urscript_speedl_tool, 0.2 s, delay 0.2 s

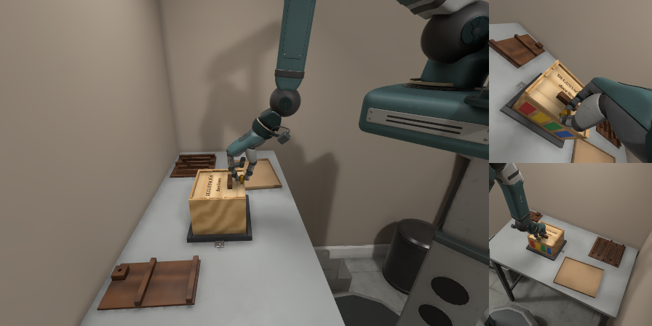R -10 313 586, 2 100 6, -100 2 5, 2, tips 15 34 124, 16 60 126, 6 43 69. Base. Camera 1254, 0 42 91, 100 1 0

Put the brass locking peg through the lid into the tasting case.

speedl(in_tool([0.005, -0.002, 0.010, 0.00, 0.00, 0.00]), a=5)
rq_move(238)
set_thumb([0.001, -0.023, 0.002])
set_index([-0.001, 0.021, 0.001])
set_middle([0.000, 0.000, 0.000])
set_base([0.000, 0.000, 0.00])
